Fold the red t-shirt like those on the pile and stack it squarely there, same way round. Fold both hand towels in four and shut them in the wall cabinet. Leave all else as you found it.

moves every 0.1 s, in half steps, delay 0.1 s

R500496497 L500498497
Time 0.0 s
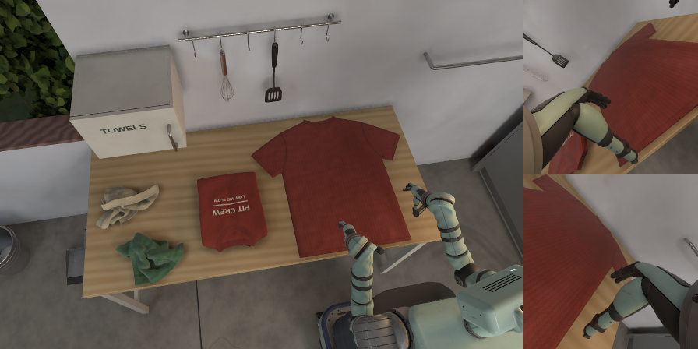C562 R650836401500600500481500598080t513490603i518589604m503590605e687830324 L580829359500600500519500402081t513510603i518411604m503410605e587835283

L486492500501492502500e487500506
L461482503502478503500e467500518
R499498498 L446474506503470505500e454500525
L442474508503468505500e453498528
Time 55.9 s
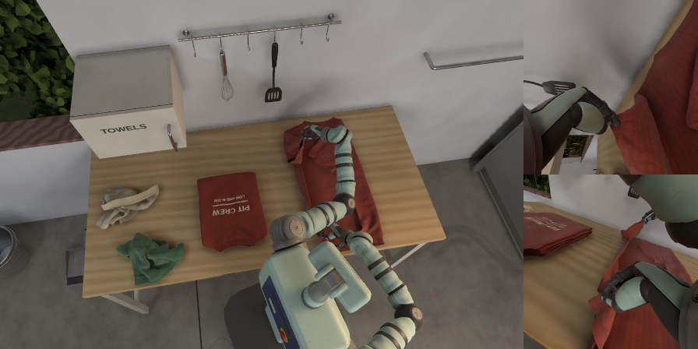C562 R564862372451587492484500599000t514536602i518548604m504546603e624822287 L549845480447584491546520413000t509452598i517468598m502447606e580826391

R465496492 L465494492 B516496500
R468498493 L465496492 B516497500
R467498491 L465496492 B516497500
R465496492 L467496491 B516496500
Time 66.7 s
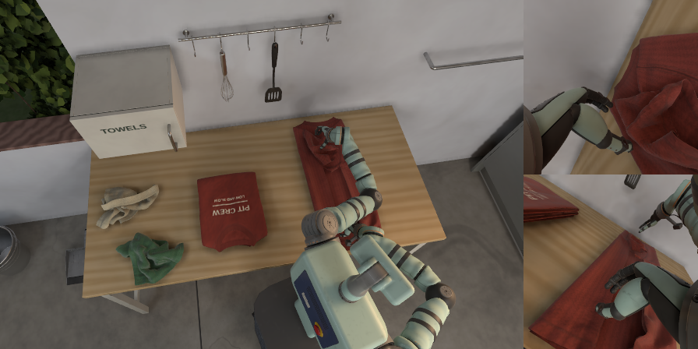C562 R586863380474596495484501599022t513523604i518557605m503560604e647808302 L564856485466594494516500401057t513494605i518425606m504424605e605827397

R553500538506500481500m500497501 L441512495t500495500i500504500m500504500
R548500535505500482500t500500501i500499500m500499500 L445512494t500508499i500496499m500498500e486504515
R529498521502500489500t501511497i500493498m500497499 L463504496e501482512
R508496504501500494500t500498500i500501500m500499500 L488498496m500498500e510470508
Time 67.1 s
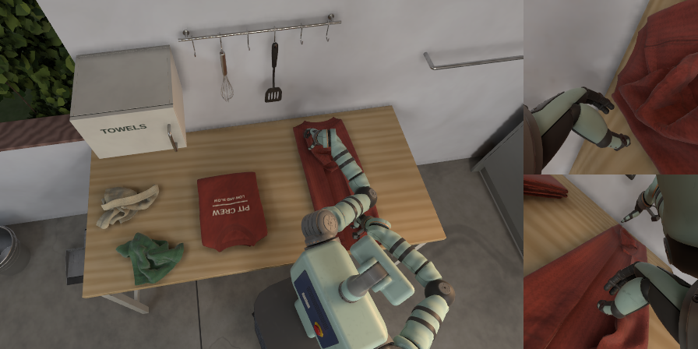C562 R596864387484599497484500599017t513526604i518554605m503557605e646806304 L553859485466594494516500401054t513493605i518427606m504426605e603829399

R508498504501500494500t500496501m500500501e495490506 L498502497e511476502
R528500519502500489500t500498501i500502501e490474514 L497514495e501498502
R537500525504500488500t500497501i500502501e487476516 L493522497e498502501
R521498517501500492500t500503500i500499500m500498500e491490508 L494514499e510470508
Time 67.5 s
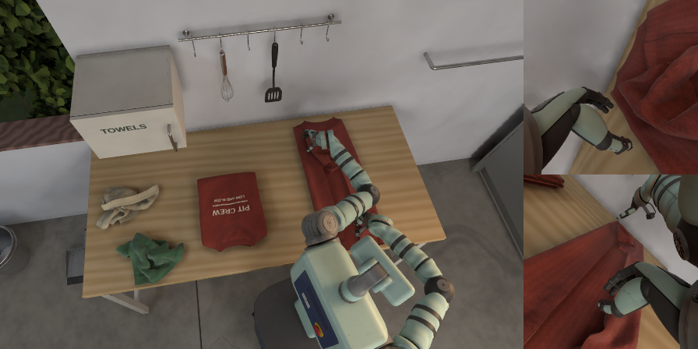C562 R602864391492600499484500599016t513526604i518555605m503557605e644802306 L552863484466594494516500401060t513497604i518424605m504424605e604824400

Rt499498501 Le519438513
Ri500499500 Le517426515
R508496501502500496500t500499500 L499498496e507440514
R528498519503500491500t500506498i500498499m500498499 L495516496e499480508
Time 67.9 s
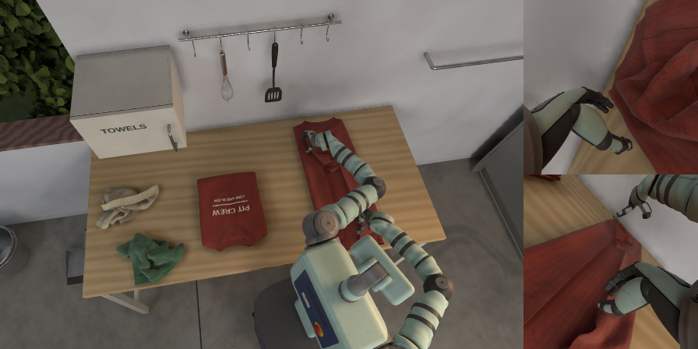C562 R603864392493600499484500599017t513525605i518554605m503555605e643801307 L552864484466594495516500401060t513497604i518424605m504424605e607813402

R537504528504500488500t500501500i500500501m500499500 L491530497
R523512518501500492500t500504500i500498500m500499500 L491534497
R509516506t501510497i500494498m500497499 L498528497
R504518499t500498500i500499500m500499500 L514512495500500503500
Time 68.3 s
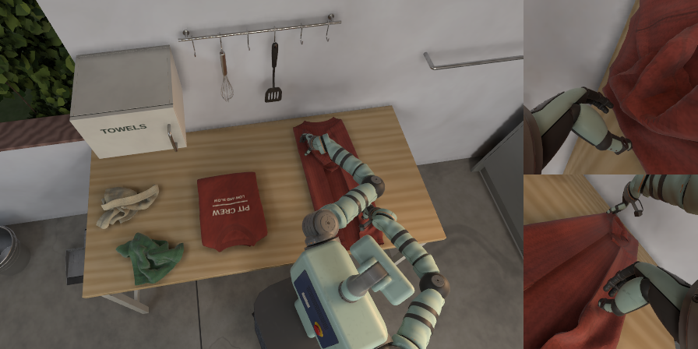C562 R609867397500600500484500599010t513530604i518552605m503553605e641803308 L551871484466594494516500401060t513497604i518424605m504424605e606814403

R503518498 L527500496499500506500
R502518499 L533496499500500507500
R503520500 L533496499
R503520500 L532498497499500506500
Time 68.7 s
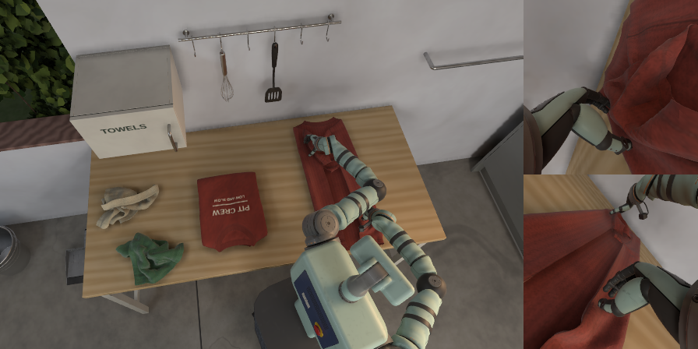C562 R610871398500600500484500599013t513527604i518552605m503553605e640806309 L557872484462592494516500401060t513497604i518424605m504424605e608815401

R502516496 L530498498499500506500
R500508483 L533498499499500506500
R501500470 L533498499499500506500
R502496467 L532498497500500507500
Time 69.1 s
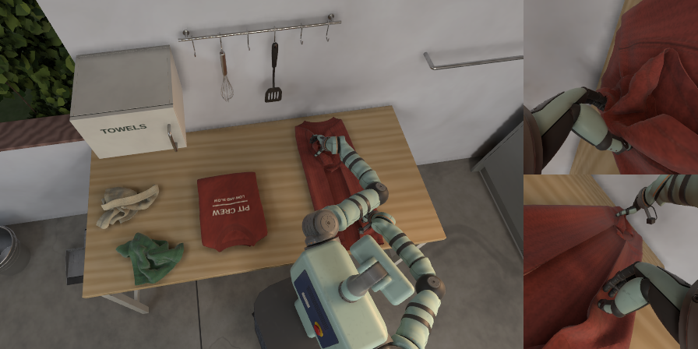C562 R611875395500600500484500599014t513526604i518553605m503553605e641808307 L565872485458590493516500401060t513497604i518424605m504424605e610816397

R502496467 L532498497499500506500
R502498467 L530496498499500506500
R500498468 L533496499499500506500
R500498468 L535498498
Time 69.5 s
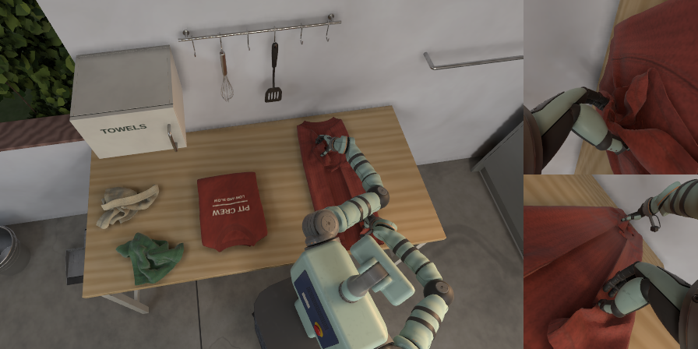C562 R611875389500600500484500599014t513526604i518553605m503553605e646807303 L572872485454588492516500401060t513497604i518424605m504424605e611818394

R502498467 L535498498501500502500
R502498467 L538498498
R500498468e516494484 L539496497500502503500
R499498471e514494485 L537496497
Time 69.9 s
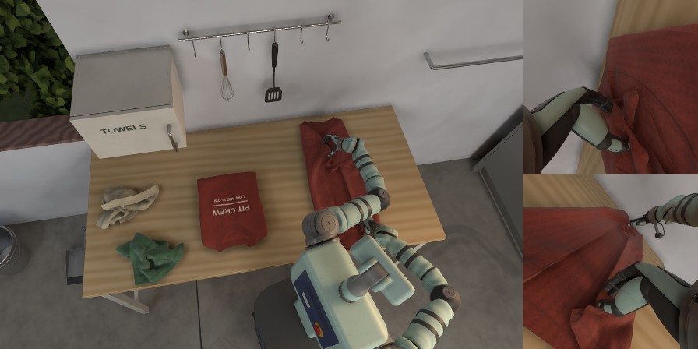C562 R612875382500600500484500599014t513526604i518553605m503553605e651807298 L581873484452587492516500401060t513497604i518424605m504424605e611819393

R499498471e514498485 L536496499
R499498471 L538498498501500502500
R498498472 L537498497500500503500
R499498474 L538496498
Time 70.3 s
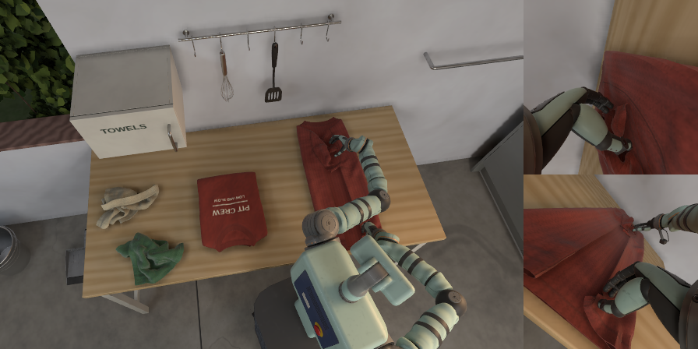C562 R612875376500600500484500599014t513526604i518553605m503553605e654807295 L589873485450586492516500401060t513497604i518424605m504424605e612820392

R499498474 L538496498501500502500
R498498472 L537498497
R498498472 L537496497500500503500
R501498473 L538496498
